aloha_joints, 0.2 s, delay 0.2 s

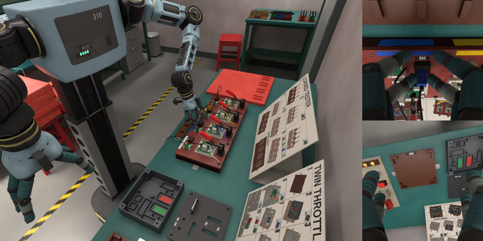R joints 79 79 -72 113 -89 97 123, 418 -359 339, 0 0 -100, 0 100 0, 112, tips 19 -66 131, 19 66 131, -19 66 131, -19 -66 131. L joints 58 64 -109 119 25 -58 2, 367 259 58, 33 8 -94, -17 99 2, 27, tips 18 22 131, 19 -22 131, -19 -14 128, -19 12 127. Torso joints 839. Base. Camera 787 -400 707, -48 60 -64, 81 59 -5
[1.006, 1.111, -1.907, 2.081, 0.440, -1.021, 0.036, 0.24, 0.018, 0.022, 0.131, 0.019, -0.022, 0.131, -0.019, -0.014, 0.128, -0.019, 0.012, 0.127, 1.383, 1.385, -1.261, 1.970, -1.554, 1.698, 2.151, 1.00, 0.019, -0.066, 0.131, 0.019, 0.066, 0.131, -0.019, 0.066, 0.131, -0.019, -0.066, 0.131, 0.839, 0.000, 0.000, 0.000]

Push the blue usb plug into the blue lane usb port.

[1.008, 1.113, -1.906, 2.084, 0.440, -1.023, 0.036, 0.24, 0.018, 0.022, 0.131, 0.019, -0.022, 0.131, -0.019, -0.016, 0.129, -0.019, 0.016, 0.130, 1.382, 1.384, -1.262, 1.968, -1.555, 1.697, 2.151, 1.00, 0.019, -0.066, 0.131, 0.019, 0.066, 0.131, -0.019, 0.066, 0.131, -0.019, -0.066, 0.131, 0.839, 0.000, 0.000, 0.000]
